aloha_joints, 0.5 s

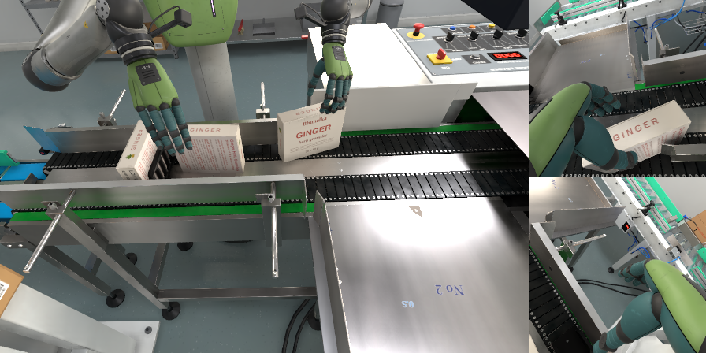R joints 64 20 -57 103 43 -90 42, 561 0 251, 0 0 -100, 92 39 0, 96, tips 15 -12 123, 21 106 124, 4 106 125, -13 107 122, -28 104 102. L joints -28 61 24 137 52 -65 55, 396 329 180, 9 -34 -94, -97 -25 0, 71, tips 15 -4 124, 21 -89 125, 4 -92 125, -12 -92 122, -28 -97 106. Camera 1018 170 598, -66 0 -75, 7 100 -6
[-0.488, 1.063, 0.423, 2.398, 0.907, -1.136, 0.954, 0.74, 0.015, -0.004, 0.124, 0.021, -0.089, 0.125, 0.004, -0.092, 0.125, -0.012, -0.092, 0.122, -0.028, -0.097, 0.106, 1.122, 0.352, -0.989, 1.803, 0.750, -1.575, 0.725, 1.00, 0.015, -0.012, 0.123, 0.021, 0.106, 0.124, 0.004, 0.106, 0.125, -0.013, 0.107, 0.122, -0.028, 0.104, 0.102]

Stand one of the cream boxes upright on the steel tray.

[-0.489, 1.013, 0.294, 2.355, 0.783, -1.057, 0.942, 0.57, 0.015, -0.012, 0.124, 0.021, -0.079, 0.125, 0.004, -0.082, 0.125, -0.012, -0.082, 0.122, -0.028, -0.086, 0.109, 1.122, 0.352, -0.989, 1.803, 0.750, -1.575, 0.725, 1.00, 0.015, -0.012, 0.123, 0.021, 0.106, 0.124, 0.004, 0.106, 0.125, -0.013, 0.107, 0.122, -0.028, 0.104, 0.102]
